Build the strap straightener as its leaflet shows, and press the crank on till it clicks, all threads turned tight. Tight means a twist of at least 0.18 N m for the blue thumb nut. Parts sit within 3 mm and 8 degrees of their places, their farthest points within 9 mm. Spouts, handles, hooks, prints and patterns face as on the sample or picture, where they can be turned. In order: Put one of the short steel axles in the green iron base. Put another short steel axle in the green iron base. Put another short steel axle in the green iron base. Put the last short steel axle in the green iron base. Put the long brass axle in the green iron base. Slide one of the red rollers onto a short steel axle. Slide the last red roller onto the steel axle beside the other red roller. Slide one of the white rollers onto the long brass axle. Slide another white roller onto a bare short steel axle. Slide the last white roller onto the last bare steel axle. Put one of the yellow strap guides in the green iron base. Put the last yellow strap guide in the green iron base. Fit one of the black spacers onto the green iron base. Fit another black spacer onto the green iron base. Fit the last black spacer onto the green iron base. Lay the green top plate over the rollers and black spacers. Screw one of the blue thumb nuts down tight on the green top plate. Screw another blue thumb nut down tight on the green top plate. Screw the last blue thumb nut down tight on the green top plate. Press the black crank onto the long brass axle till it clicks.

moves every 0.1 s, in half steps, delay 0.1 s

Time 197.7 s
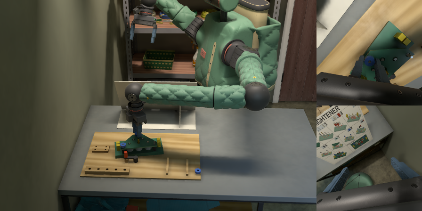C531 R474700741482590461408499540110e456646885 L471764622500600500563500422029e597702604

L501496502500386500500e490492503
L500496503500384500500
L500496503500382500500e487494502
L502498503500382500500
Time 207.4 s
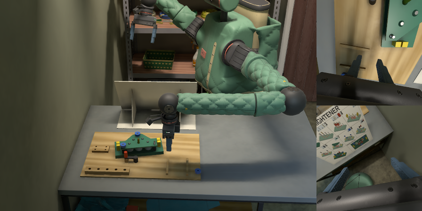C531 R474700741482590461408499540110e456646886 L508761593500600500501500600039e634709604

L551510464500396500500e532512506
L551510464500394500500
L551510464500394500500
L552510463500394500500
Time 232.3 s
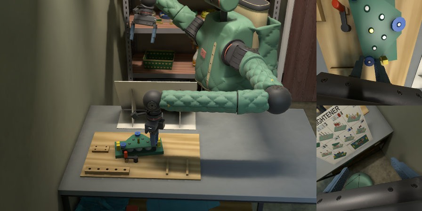C531 R474700741482590461408499540110e456646885 L491763606500600500520500598029e618706602

L501496502500384500500
L501496502500384500500
L501498502500384500500e486492501
L501496502500384500500
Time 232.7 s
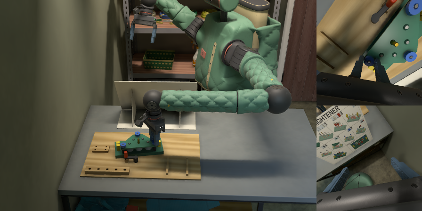C531 R474700741482590461408499540110e456646885 L491763606500600500441500581029e618706602

L500494503500384500500
L502498503500384500500e490496500
L501498502500382500500
L501494502500388500500
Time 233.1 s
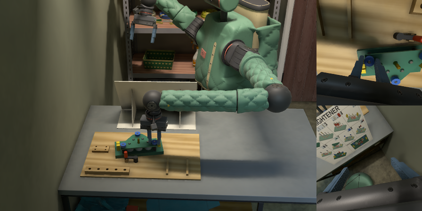C531 R474700741482590461408499540110e456646885 L491764606500600500400500501029e618704603

L500496503500406500500e486492501
L501496504500432500500
L502496503500464500500
hold
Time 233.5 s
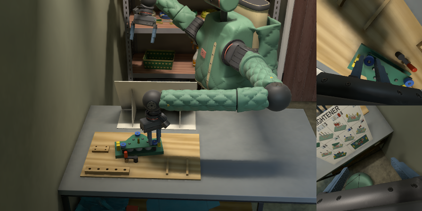C531 R474700741482590461408499540110e456646885 L491763606500600500412500453029e617703603

L501496502
L500496503500500500493
L500496503
hold
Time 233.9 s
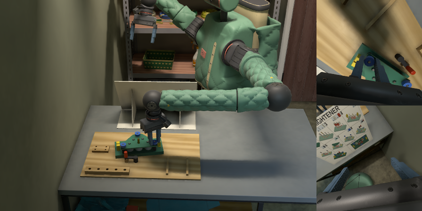C531 R474700741482590461408499540110e456646885 L491764606500600501413500450025e617703603

hold
L501496502498504501500
L501496502498524501500
L501496502500548500500
L501496502500578500500
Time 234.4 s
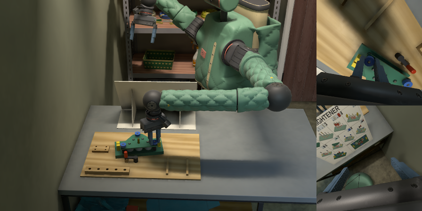C531 R474700741482590461408499540110e456646885 L491764606500600500408500460025e618704603

L501496502500602500500e487502500
L501496502500614500500
L501496502498616501500e487500500
L501496502498616501500
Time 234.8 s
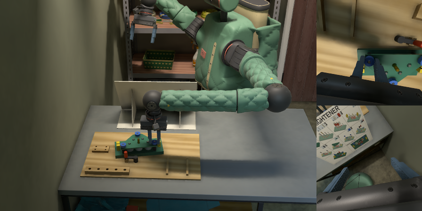C531 R474700741482590461408499540110e456646885 L491764606500600500402500521025e618704603

L500496503500616500500
L501496502500616500500e484504499
L500496503500616500500
L500496503500618500500e492504499
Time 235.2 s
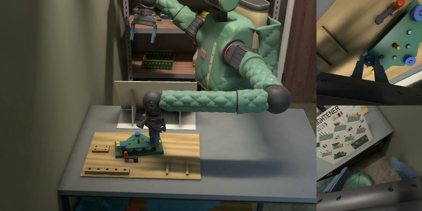C531 R474700741482590461408499540110e456646885 L491764606500600500458500591025e618705602

L502496503500618500505
L502496503500618500500e492504499
L501496502500618500500
L500496503500620500500e487500500
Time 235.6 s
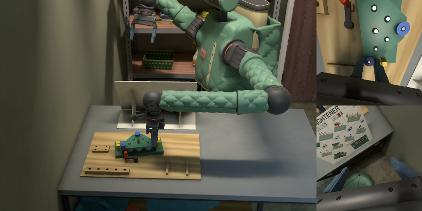C531 R474700741482590461408499540110e456646885 L491764606500600500528500596026e618706602

L500496503500620500500
L501496504500618500500e492504499
L501496502500622500500
L501496502500622500500e492504499
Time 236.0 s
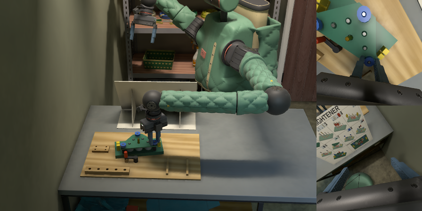C531 R474700741482590461408499540110e456646885 L491764606500600500590500544025e617707602

L501498502500618500500
L501498504500618500500e487500500
L501498504500618500500
L502496503500622500500e487502500
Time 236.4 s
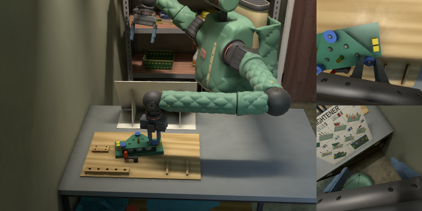C531 R474700741482590461408499540110e456646885 L491764606500600500588500453026e617708602

L501496502501614502500
L500496503500596500500
L500496503500572500500e487500500
L500496503500540500500
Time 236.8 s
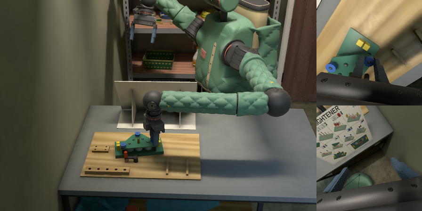C531 R474700741482590461408499540110e456646885 L491764606500600500535500406025e617709602

hold
hold
hold
L502496503500502500510
L502496503500502500505
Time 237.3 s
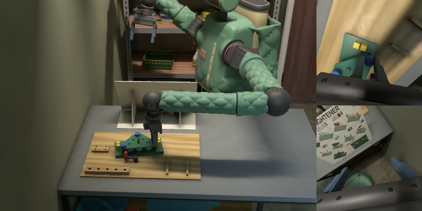C531 R474700741482590461408499540110e456646885 L491764606500600500524500403024e617708602

hold
hold
hold
hold
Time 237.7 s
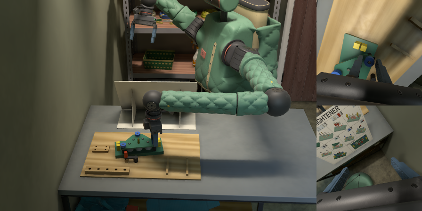C531 R474700741482590461408499540110e456646885 L491764606500600500523500403034e617708602

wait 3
L500496503
L500488503500498500500
L500472503500490500500
L497464500498466501500
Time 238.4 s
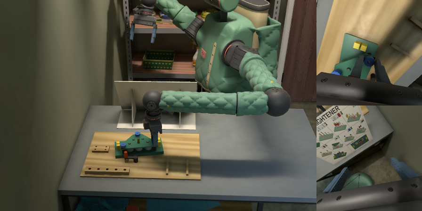C531 R474700741482590461408499540110e456646885 L491763606500600500524500403029e617708602

L491464494498434501500e478486501
L484476489500410500500e471482502
L476486485500400500500e466488501
L472496483500398500500e463494500
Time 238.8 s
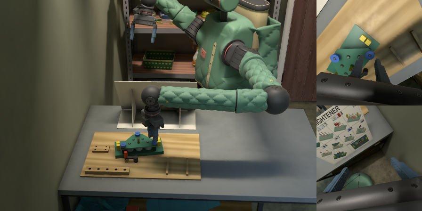C531 R474700741482590461408499540110e456646885 L488757604500600500568500426029e614705602

L471500482500398500500e458492501
L472500483500400500497e458492501
L473502480500398500500e461494502
L472502483500398500500e460492503
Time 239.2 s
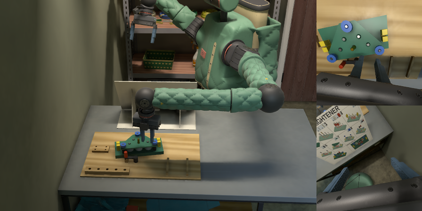C531 R474700741482590461408499540110e456646885 L483758601500600501598500481029e610704602

L472504483499398498500e458490504
L472504483497398500500e460496503
L474504482498400501500e460496503
L474506482500400500500e458494504
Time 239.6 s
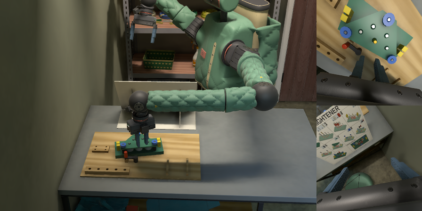C531 R474700741482590461408499540110e456646885 L476759596500600500581500559026e602702603

L475510484500400500500e458496504
L478516487500404500500e462502503
L484522489498418501500e467506502
L491526494500440500500e474508502
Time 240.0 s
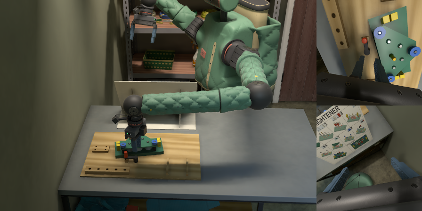C531 R474700741482590461408499540110e456646885 L472762593500600500532500595026e598701604

L496522501500472500500
L500516503
L501510502
L501504502498500501500
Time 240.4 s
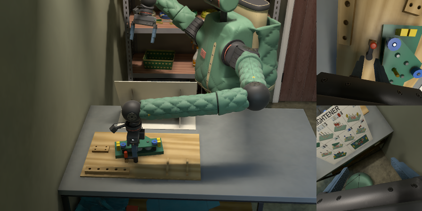C531 R474700741482590461408499540110e456646885 L470767592500600501506499600026e596702604

hold
hold
hold
L501514502
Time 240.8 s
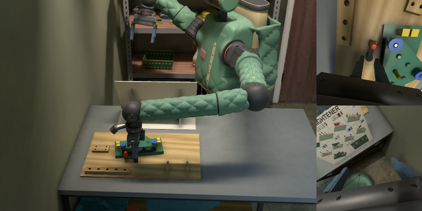C531 R474700741482590461408499540110e456646885 L470768592500600500506500600026e597703603

L501530502
L501536502
L500524503
L501514504
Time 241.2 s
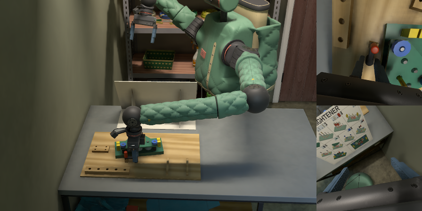C531 R474700740482590461408499540110e456646885 L470775591500600500506500600026e596705603

L502504503
hold
L501498502
L500498503500500500474
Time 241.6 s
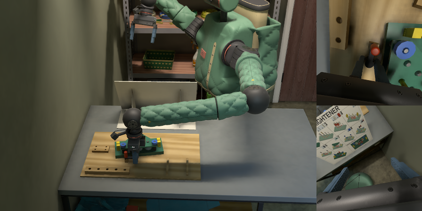C531 R474700741482590461408499540110e456646885 L471776592500600500506500600026e596706603

hold
hold
hold
hold
